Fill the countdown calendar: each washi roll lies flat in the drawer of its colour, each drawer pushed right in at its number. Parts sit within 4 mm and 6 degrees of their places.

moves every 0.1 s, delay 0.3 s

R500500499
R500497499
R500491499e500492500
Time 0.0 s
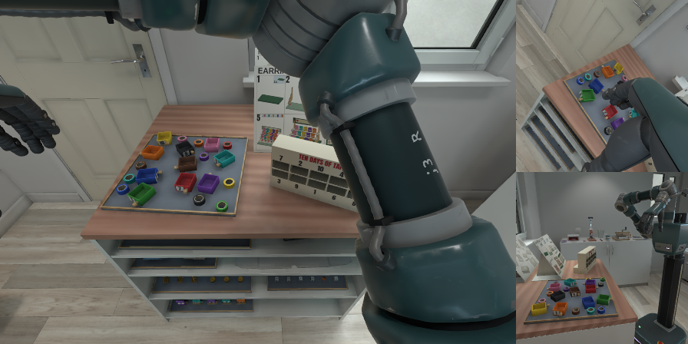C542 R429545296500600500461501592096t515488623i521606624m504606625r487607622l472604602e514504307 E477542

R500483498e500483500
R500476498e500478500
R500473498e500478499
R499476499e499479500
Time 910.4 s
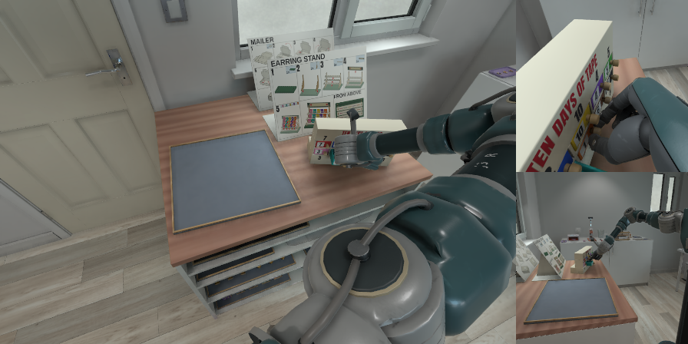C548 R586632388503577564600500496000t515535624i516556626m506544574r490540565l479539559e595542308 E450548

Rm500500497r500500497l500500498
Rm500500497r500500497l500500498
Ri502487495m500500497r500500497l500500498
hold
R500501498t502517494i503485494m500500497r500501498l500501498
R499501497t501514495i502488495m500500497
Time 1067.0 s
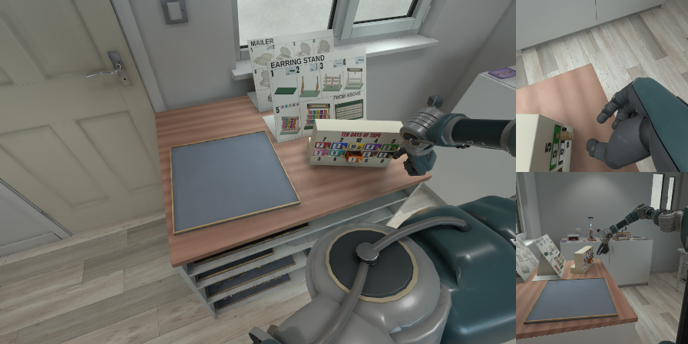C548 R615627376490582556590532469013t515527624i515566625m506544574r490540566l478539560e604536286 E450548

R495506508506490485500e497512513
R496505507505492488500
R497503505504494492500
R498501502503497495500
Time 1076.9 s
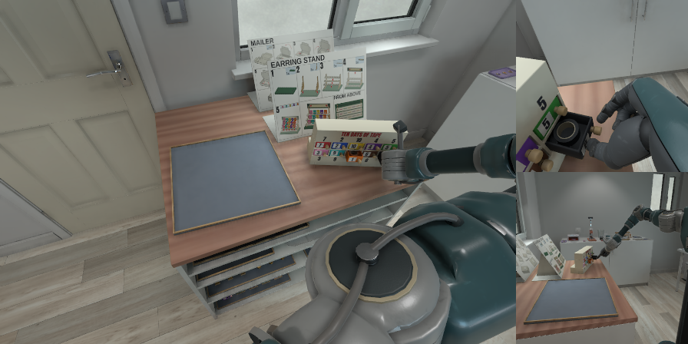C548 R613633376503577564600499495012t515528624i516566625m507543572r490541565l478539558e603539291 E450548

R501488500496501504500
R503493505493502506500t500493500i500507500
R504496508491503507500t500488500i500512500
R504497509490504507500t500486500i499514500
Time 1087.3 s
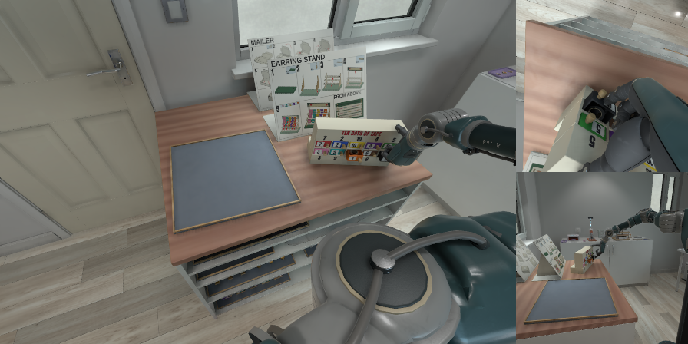C548 R611620387504541591498591459066t515491624i515599626m507543574r490540566l479539559e608543280 E450548

R499505501504499499500
R499505502504499499500t499522503
Ri501495501
Ri501496501
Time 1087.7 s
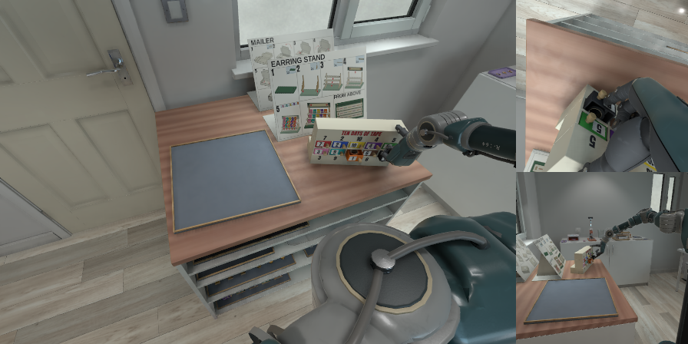C548 R611620387504538592498592462065t515491624i515599626m507543574r490540566l479539559e608543280 E450548

R498504500500500500500i502496501
Ri502497501
hold
R499504501502500499500
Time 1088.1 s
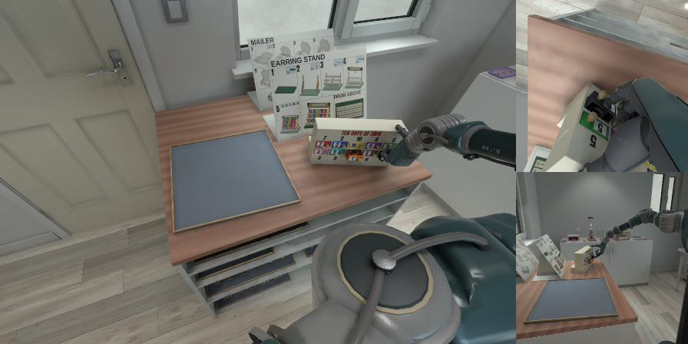C548 R611620388504535593499594465065t515491624i514598626m507543574r490540566l479539559e608544279 E450548

R499505502504500499500i501497501
R499505502504500499500i501497501e501507498
R499505502504500499500t499521503
R499506502505500499500
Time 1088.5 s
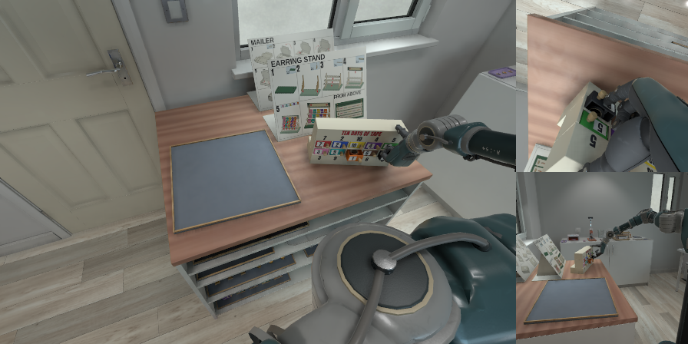C548 R611621388504534594498594466065t515491624i515599626m507543574r490540566l479539559e608544279 E450548

R499506502505500499500i501498501
R499505502506500499500
R499505502506500499500i501500500
R499506502505500499500
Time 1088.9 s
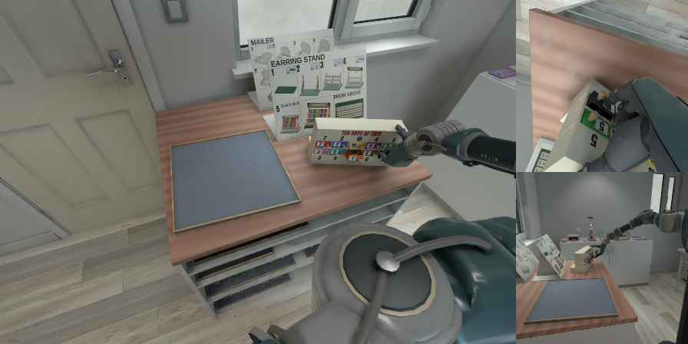C548 R611621389504527596499596473064t515491624i515598626m507543574r490540566l479539559e609546278 E450548

R499506502505500499500i501502500
hold
Ri501504499
Ri501504499
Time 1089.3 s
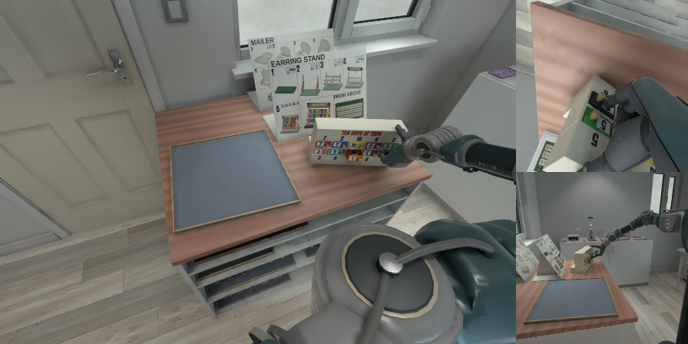C548 R610621390505521598499598479063t515492624i515595627m507543574r490540566l479539559e609547277 E450548

Rt498521503
Ri500505498
R500505501502500499500
Ri500505498
R499505501
hold
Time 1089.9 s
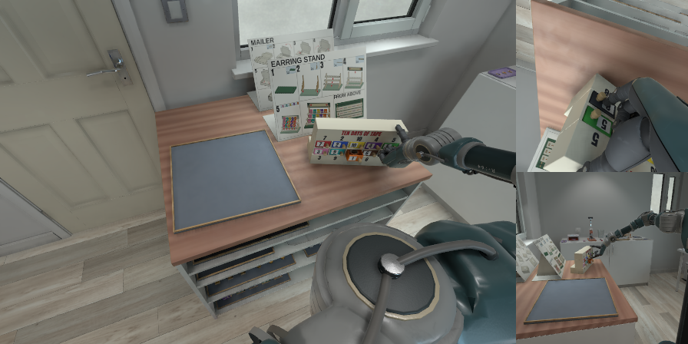C548 R610621390505518598499598482063t515492624i515597626m507543574r490540566l479539559e609549276 E450548

hold
R499504499498500500500i501503500
R499502498495500500500t499519503i501505499
R499495499494500499500
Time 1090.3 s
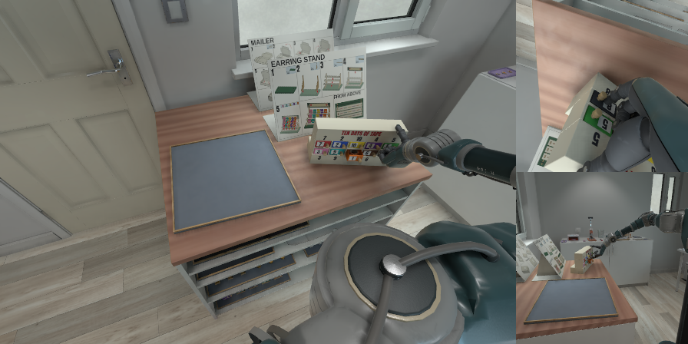C548 R611621390505517598499599483064t515493624i515600625m507543574r490540566l479539559e609550276 E450548

R498487499494500499500i500499500
R498486500494500500500i500497501
R498489499494500500500t500510501
R498494499t500503501i499499501
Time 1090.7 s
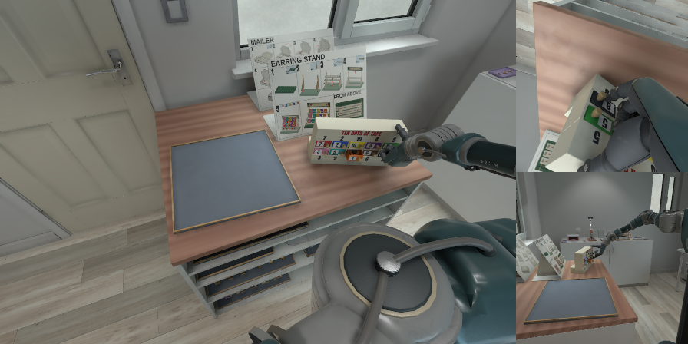C548 R611619390505522597499598478061t514497625i516604624m507543574r490540566l479539559e609546277 E450548

Rt500498500
R498499500t500494499
Rt500488498
Rt501488497
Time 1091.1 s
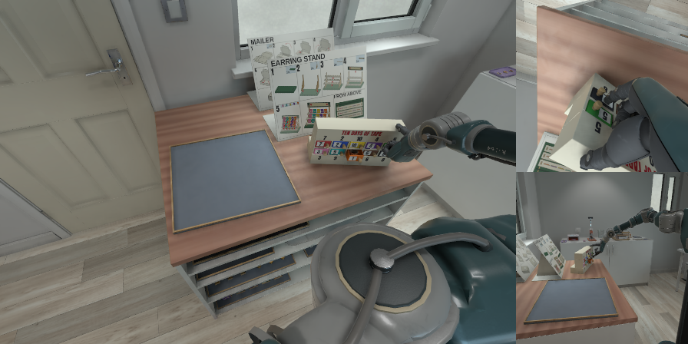C548 R610616389505528596499596472050t514507627i515602625m507543574r490540566l479539559e608542276 E450548

Rt501491498
hold
hold
R497500500t500499500
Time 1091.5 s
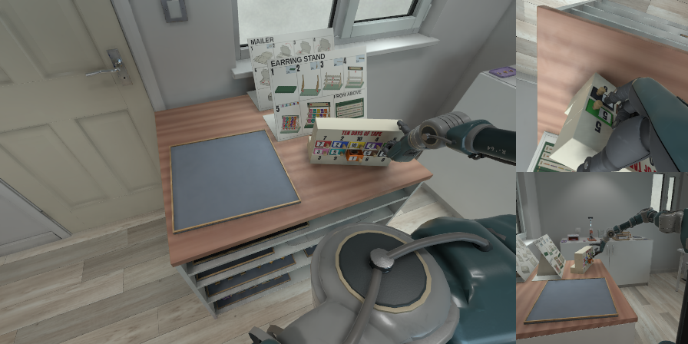C548 R610616389505528596499596472062t515496625i515602625m507543574r490540566l479539559e608542276 E450548

hold
hold
R499499499
R499498497
R498496494
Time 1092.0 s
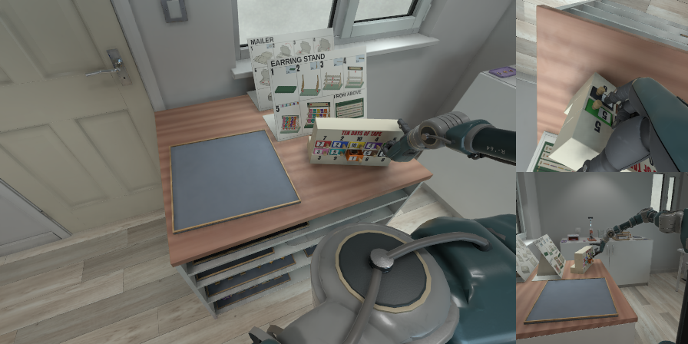C548 R610616389505528596499596472065t515492624i515602625m507543574r490540566l479539559e608542277 E450548

R498493490499499500500
R498490486498498499500
R499491485496495497500t500505500i500495500
R499495488493491496500t500511500i500489500
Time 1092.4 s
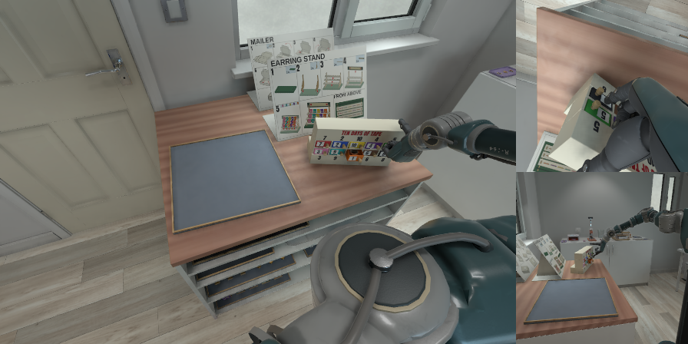C548 R610615387505528596499596472065t515492624i515602625m507543574r490540566l479539559e608541275 E450548

R500498492490488494500t500511500i500488500
R500500494489487493500t500510500i500489500
R499501494489486492500t500511500i500488500
R499501493489486491500t500511500i500488500
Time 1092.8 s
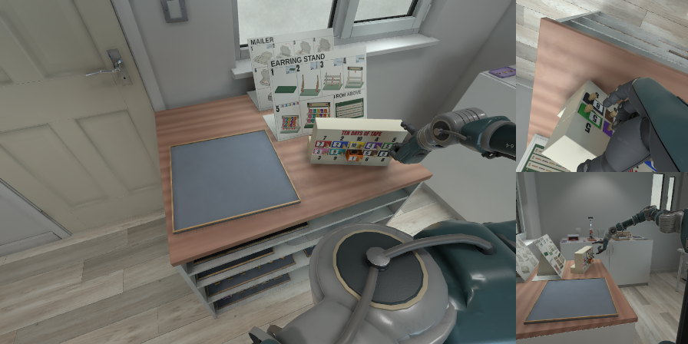C548 R610612382497536593506593464053t515500625i515592625m507543574r490540566l479539559e608538271 E450548

R499501494490487490500t500510500i500488500
R498501494491487490500t500509500i500488500
R497502495491487489500t500509500i500495500
R497502495491487488500t500509500i500494500
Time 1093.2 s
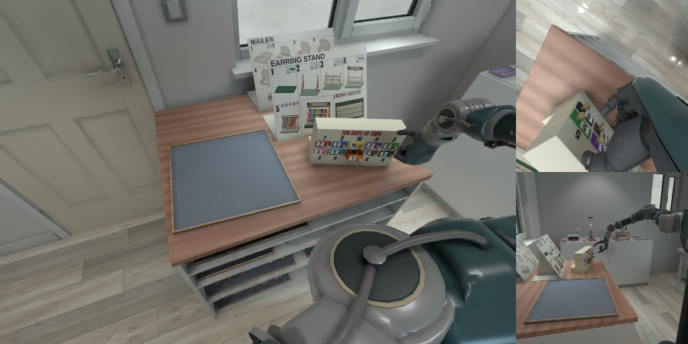C548 R610613379484551584525585453032t515513625i515578625m507543574r490540566l479539559e608536273 E450548

R496503496492488488500t500503499i501494499e496495513
R495504496492488487500t501514496i503481495m500501498r500500498l500500498e496496513
R493504498493487487500t500501500i500499500m500501500r500500501l500499500e495495515
R493504500494488486500t500509498i500494498m500500499r500500499l500500499
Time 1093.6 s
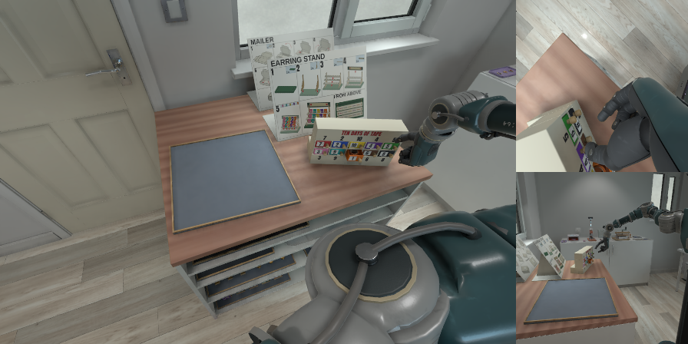C548 R609615376479565573548572450017t515524625i515568626m507543574r490540566l479539559e606532277 E450548

R492504502495488486500t499496501i498509502m499500501r500500501l500500501
R491504503496488486500t500497501
R492504504497488485500m500500501
R491504505498489484500
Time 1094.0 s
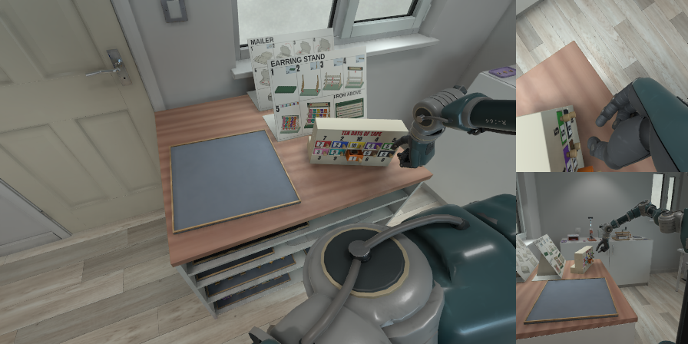C548 R607617375480575563569556454005t515532623i516559623m507544573r490540565l479539558e604529282 E450548

R491503506499489484500
R491503506501489485500
R492503506502489485500
R492503506503489484500e496506513
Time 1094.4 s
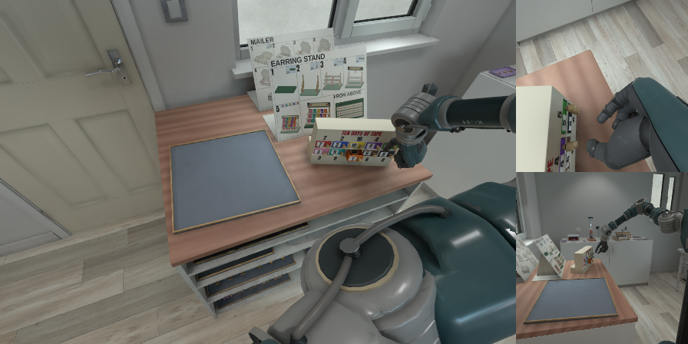C548 R604620377487581557586538466013t515527624i515566625m506544574r490540566l479539559e601526289 E450548

R492503506504489484500
R492503506505490485500
R493503506505491487500
R494502505505493489500
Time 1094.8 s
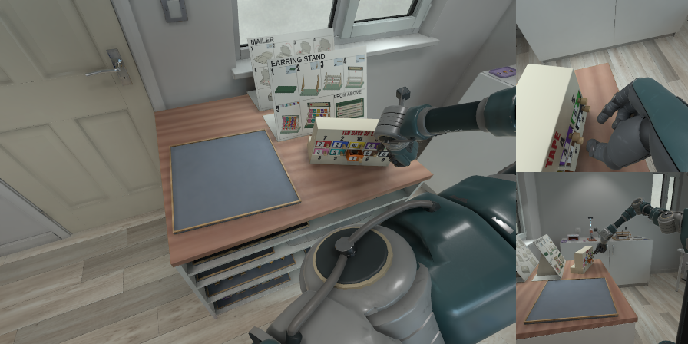C548 R602621380496582558597518482013t515527624i515566625m507544574r490540566l479539559e598526294 E450548

R496501503504495493500
hold
hold
hold
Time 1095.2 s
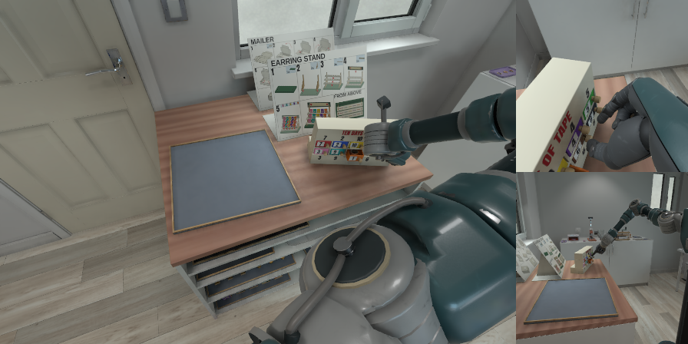C548 R600622383503578563600501495013t515527624i515566625m507544574r490540566l479539559e597528299 E450548

hold
hold
R500499499
hold
R500500499
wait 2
R499500500
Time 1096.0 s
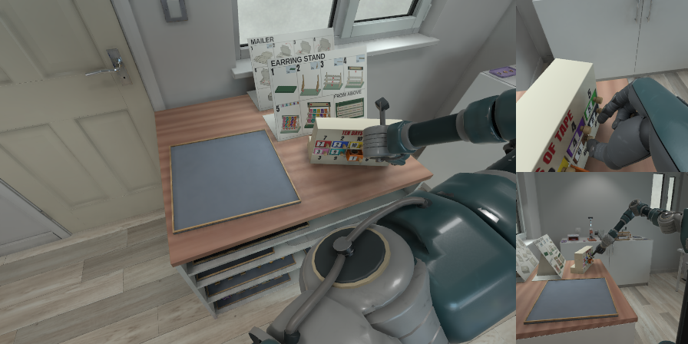C548 R600622383503577564600500496013t515527624i515566625m507544574r490540566l479539559e597529299 E450548

R499500502
R499501504
R499501506
R499501507
R500501507t500504500i500498500
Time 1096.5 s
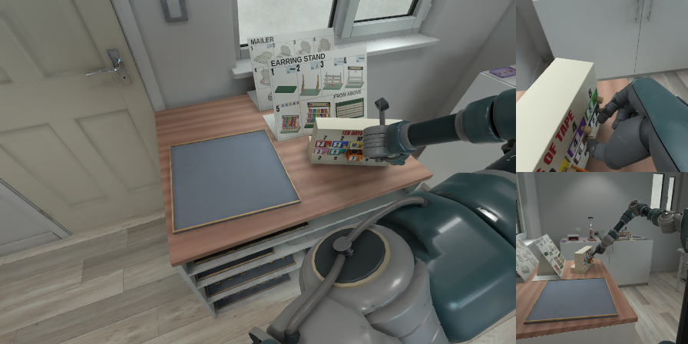C548 R600622384503577564600500496013t515527624i515566625m507544574r490540566l479539559e597529300 E450548

R500501505t500506500i500496500
R499501503
Rt500505500i501496500
Rt500504500i501496500
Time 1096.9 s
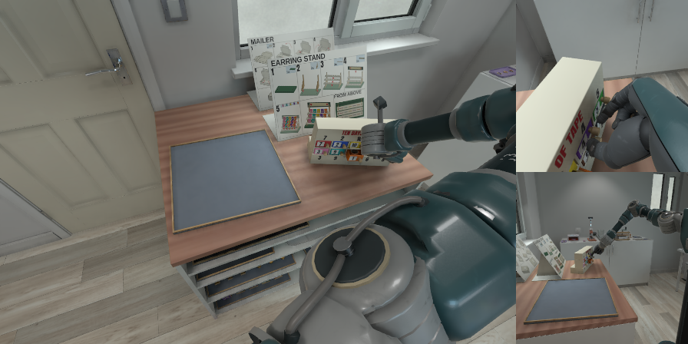C548 R600623387503577564600500496011t515529624i515565625m507544574r490540566l479539559e596530301 E450548

Rt500504500i501496500
Rt499504500i500495500
Rt499500500i500494500
R499499500500500499500i501494500
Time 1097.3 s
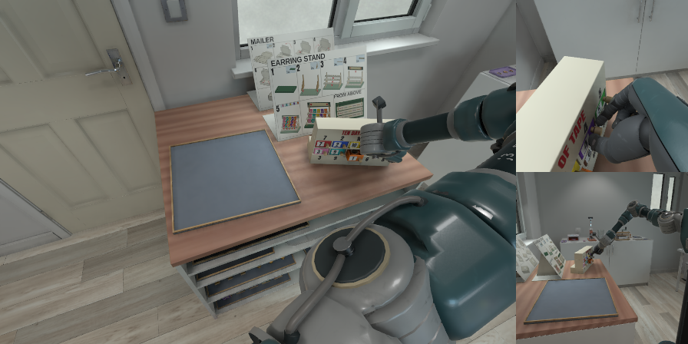C548 R600623387503577564600500496003t515534625i516562626m507544574r490540566l479539559e596531302 E450548

Rt501508498i501493498
R499500500t502520493i503484493m500500497r500500497l500500498
Rt504529488i505476488l501500497
Rt503522491i504481491m500500497r500500497
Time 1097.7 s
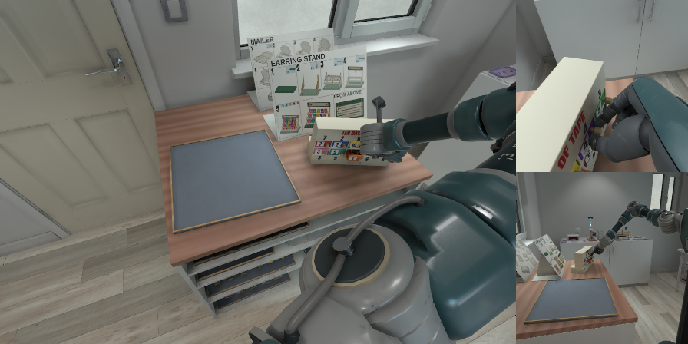C548 R600623387503577564600499495002t515534625i516558626m506544574r490540566l479539559e596531302 E450548

Rt501513495i502489495m500500497r500500497l501501497
Rm500500497r500500497
R499499500t499515494i500485494m500500497r500500497l500500498
R499500497t500513496i501487496m500500497r500500497l500500498
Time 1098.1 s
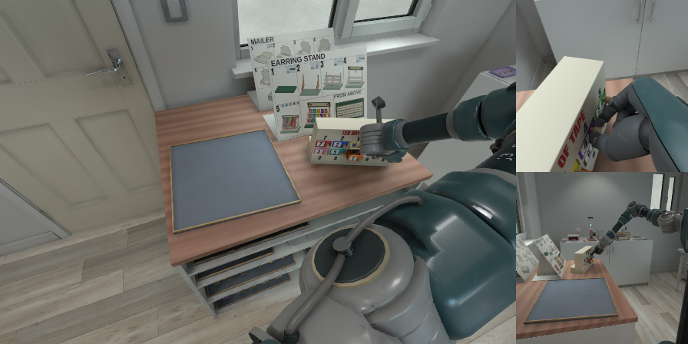C548 R600624387503577563600499495000t517537624i519557626m507544571r490540563l479539556e596531302 E450548

Rt501512496m500500497l500500498
R499500496t501514496i502486495m500500497r500501498l500501498
R499500495t502517494i503483493m500500497r500501498
R499500495t502520493i504481492m500501498l500501499
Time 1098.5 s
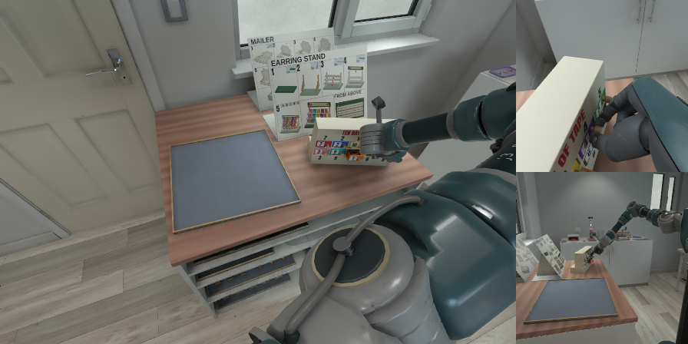C548 R600623387503577564600499496000t516537624i516558625m507544567r490540559l479540553e596531302 E450548

R500500495t502523490i504478490m500501498r499501499l500501499
Rt501525489i503476489
Rt500527487i502473486r500501499
Rt502527488i505474487r500502499
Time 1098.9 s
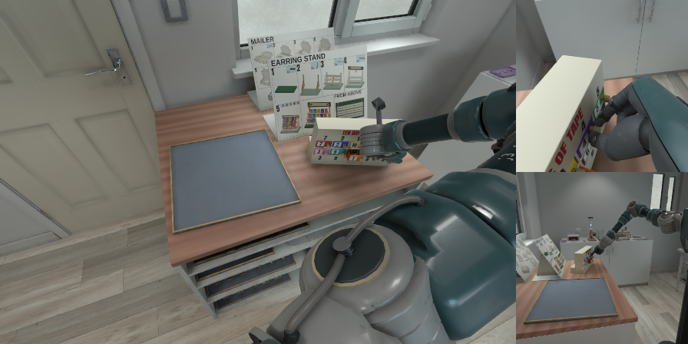C548 R600624386503577564600499496000t517537624i519557626m507545564r490541557l478541552e596531302 E450548

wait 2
R499500496
hold
R500500494
R500500493
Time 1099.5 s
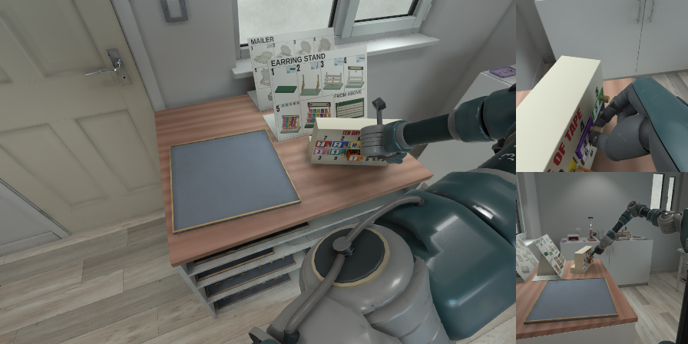C548 R600624386503577564600499496000t516537624i516557625m507545563r490543556l478542551e596530302 E450548

R500500492
R500500493
R500500492
R499500492
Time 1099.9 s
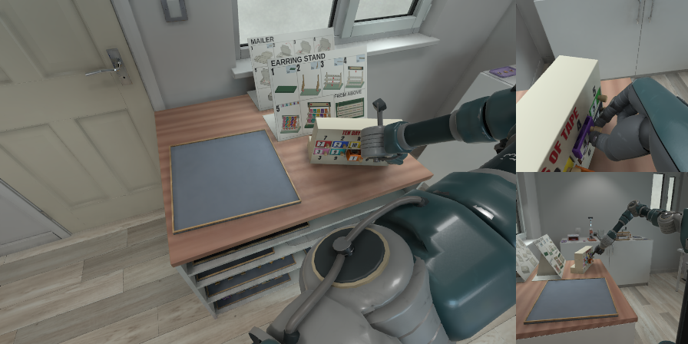C548 R600623385503577564600499496000t516537624i516557625m507545563r490543556l478542551e596530301 E450548

R499500492
R500500492
R500500492
R500500492
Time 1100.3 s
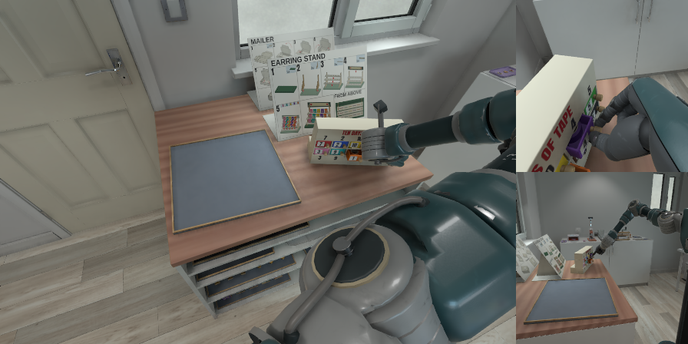C548 R600624383503577564600499496000t516537624i516557625m507545563r490543556l478542551e596529300 E450548

R500500493
R500500494
hold
R500499497500500500500
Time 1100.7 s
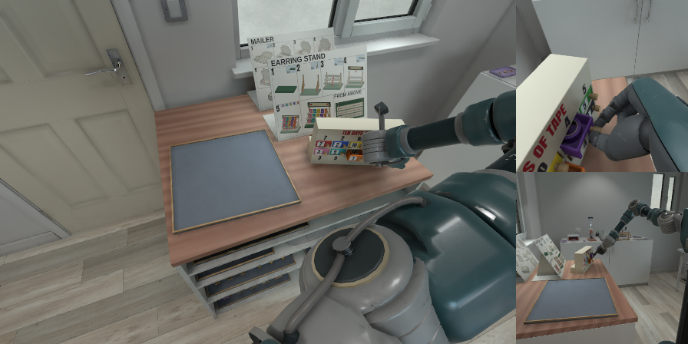C548 R600624381503577564600499496000t516537624i516557625m507545563r490543556l478542551e597529299 E450548

R500499497
hold
hold
R500500497t501527487i505474487
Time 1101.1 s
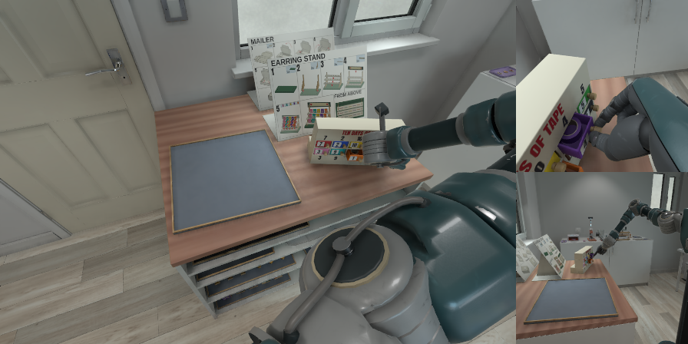C548 R600624380503577564600499496000t516537624i516557625m507545563r490543556l478542551e597528299 E450548

R500500496
R500500495
R499500493
R499499492
R500499492
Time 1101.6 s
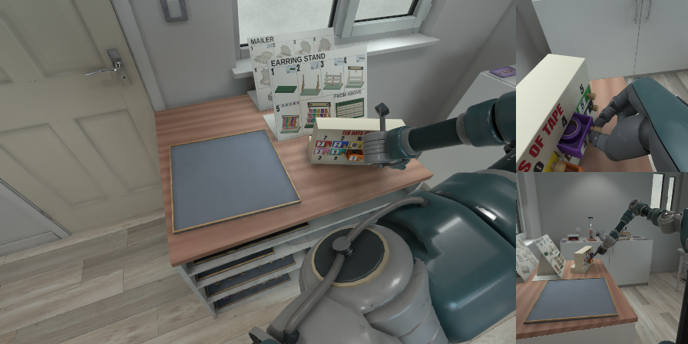C548 R600624380503577564600499496000t516538624i516557625m507545563r490543556l478542551e597528299 E450548

R500500493
R500500493
R500499493
R500499493
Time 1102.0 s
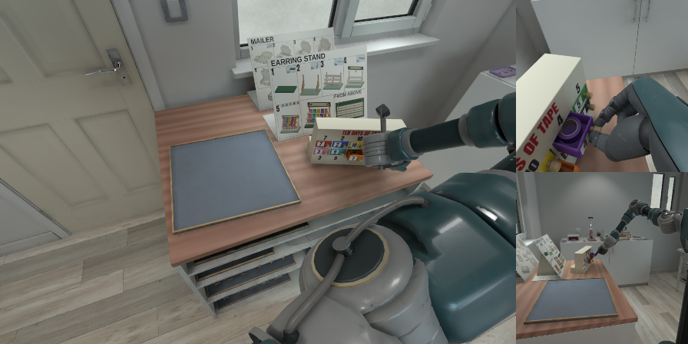C548 R600624378503577564600500496000t516538624i517557625m507545563r490543556l478542551e597527298 E450548

hold
hold
hold
Rt501520492i503479491
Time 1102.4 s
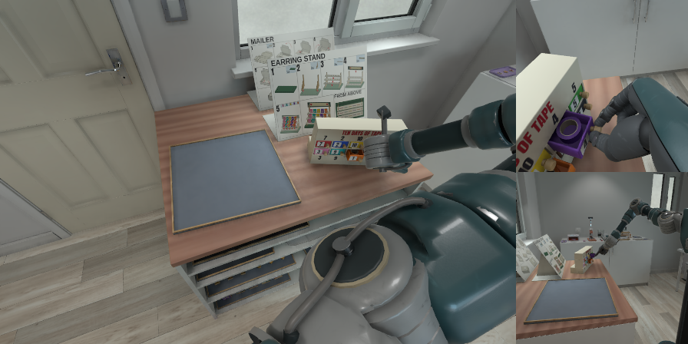C548 R600624377503577564600499496000t516538624i517557625m507545563r490543556l478542551e597527297 E450548

Rt500507498i501493498
Rt500499500i499500500
Rt498499500i497501500
Rt499499499i499502499
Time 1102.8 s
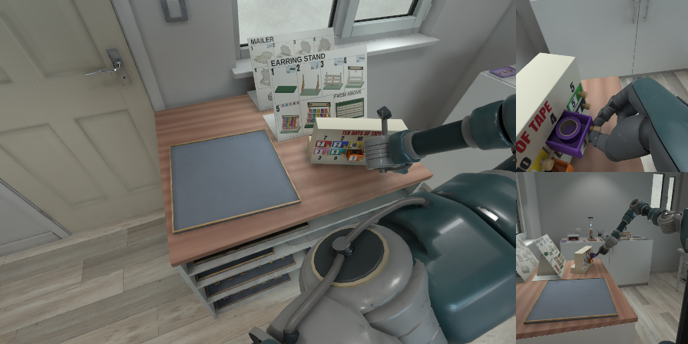C548 R600624376503577564600499496000t517538624i520557626m507545563r490543556l478542551e597527297 E450548

Rt499498499i499502499
Rt499494500i498505500m500500502r500499501l500499501
Rt499492500i498507500r500499502
Ri499505500m500499507r500498506l501498505
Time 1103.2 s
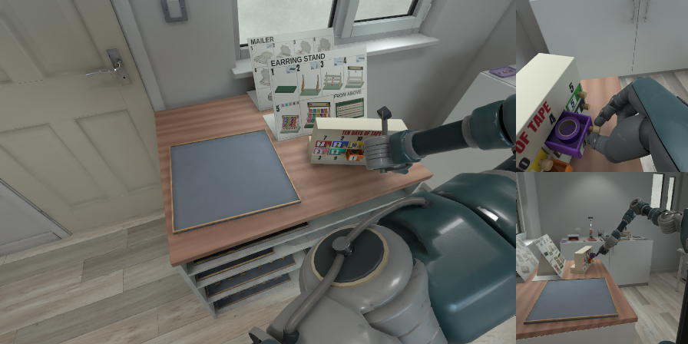C548 R600624376503577564600499496003t516535624i517560625m507545563r490543556l478542551e597527297 E450548

Rt500497500m500499504r500499504l501499504
Rm500499507r500497504l501498503
Rm499500505r500498503l501499503
Rm499500505r500499503
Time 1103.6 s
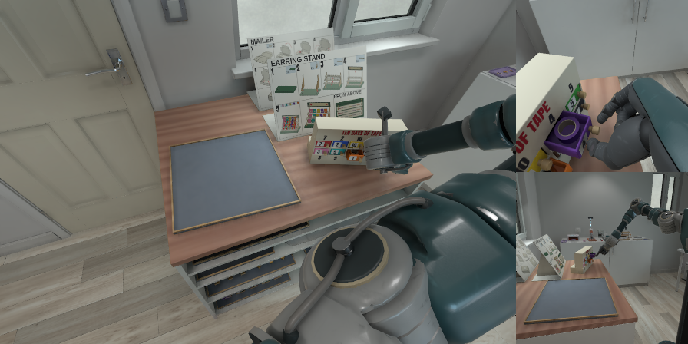C548 R600624376503577564600499496013t515527624i515567625m507544567r490541560l478540554e597527297 E450548

R499496499l500500502
R499492498r500500502e503498494
R499487496r500501502l500500501
R500484495499500501500
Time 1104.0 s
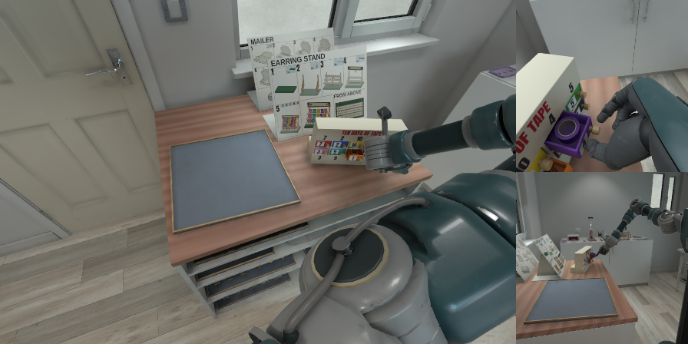C548 R600624376503577564600499496013t515527624i515567625m506543573r490539564l479538558e597527297 E450548

R501486499497501502500l500501501
R502490503494502504500t500496500i500503500
R504495507492503506500t500491500i500509500
R505497508491503508500t500486500i500514500
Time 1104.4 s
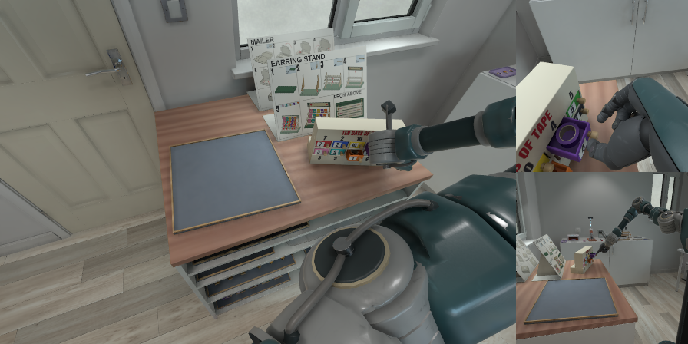C548 R600618375502578563600500496013t515527624i515567625m506543574r490540566l479538559e598525294 E450548

R505498509490503508500
R506497509490503508500t500493500
R505497509491503507500
R504498507492503507500
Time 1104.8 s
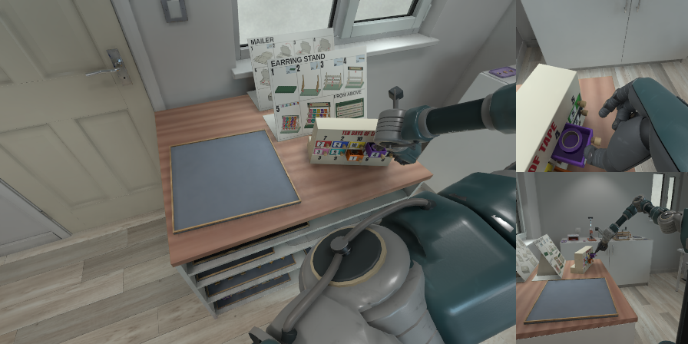C548 R602617377497585553599509491030t515516624i515578625m506544574r490540566l478539560e597522293 E450548

R503499505494502505500
R501498503496501503500
R500499501498501501500
hold
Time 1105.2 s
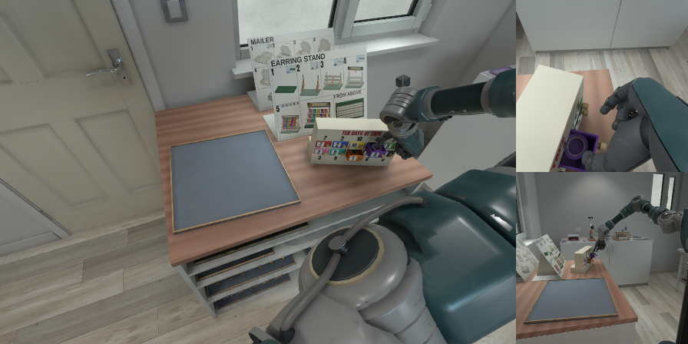C548 R604616381490590542597518485036t515512624i515581625m506544574r490540566l478539560e596522296 E450548

hold
hold
Re504508499
Re509516495
Re511520493
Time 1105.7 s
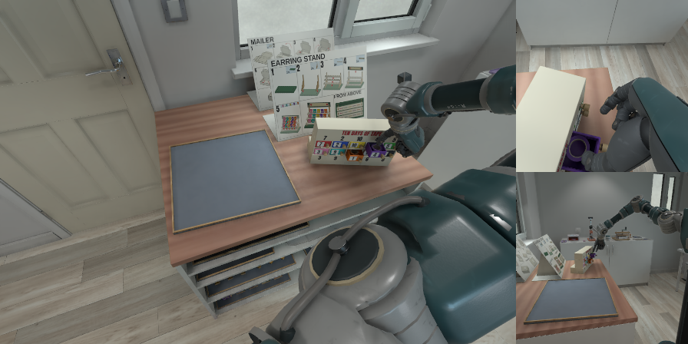C548 R604616381489591540597519483036t515512624i515581625m506544574r490540566l478539560e596522297 E450548

Re511523493
Re511524492
R499500499e510524492
Re508523494
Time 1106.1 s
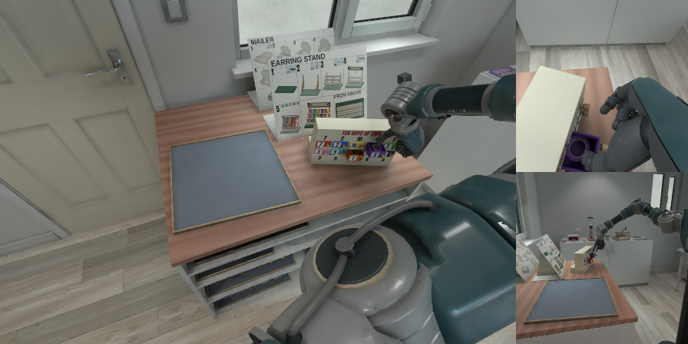C548 R604616381489591540597519483036t515512624i515581625m506544574r490540566l478539560e599527294 E450548

Re507524495
Re506524495
R499500499e505522495
Re502515500
